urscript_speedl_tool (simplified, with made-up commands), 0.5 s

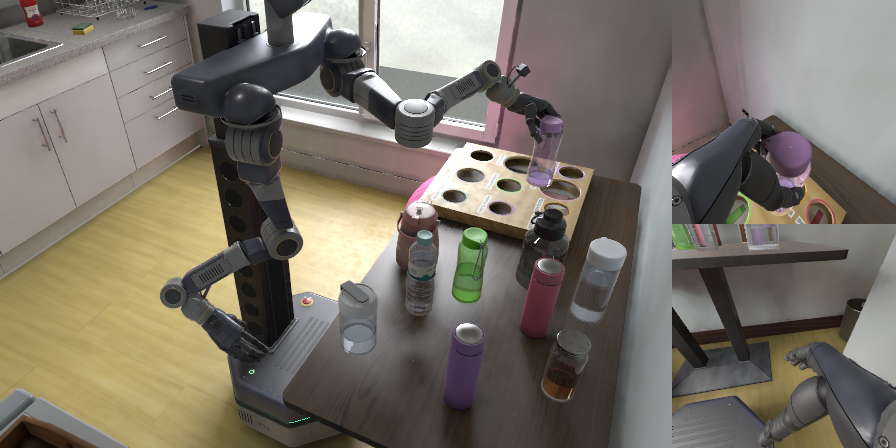R -252 1084 979, 49 80 35, 58 0 -81, 96, tips 15 -12 123, 21 106 124, 4 106 125, -13 107 122, -28 104 102. L 557 682 1322, 37 73 -58, -84 -1 -54, 61, tips 15 -10 124, 21 -85 125, 3 -85 125, -13 -80 122, -27 -81 109. Base. Camera 1692, -2 59 81, 100 3 0

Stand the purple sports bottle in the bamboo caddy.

right: speedl(in_tool([0.000, 0.000, 0.000, 0.00, 0.00, 0.00]), a=5)
right: rq_move(0)
right: set_thumb([0.000, 0.000, 0.000])
right: set_index([0.000, 0.000, 0.000])
right: set_middle([0.000, 0.000, 0.000])
right: set_ring([0.000, 0.000, 0.000])
right: set_little([0.000, 0.000, 0.000])
left: speedl(in_tool([-0.044, -0.237, -0.015, 0.33, -0.01, -0.36]), a=5)
left: rq_move(133)
left: set_thumb([0.000, -0.003, 0.000])
left: set_index([0.000, 0.000, 0.000])
left: set_middle([0.000, 0.000, 0.000])
left: set_ring([0.000, 0.000, 0.000])
left: set_little([0.000, 0.002, 0.000])
set_base([0.000, 0.000, 0.000])
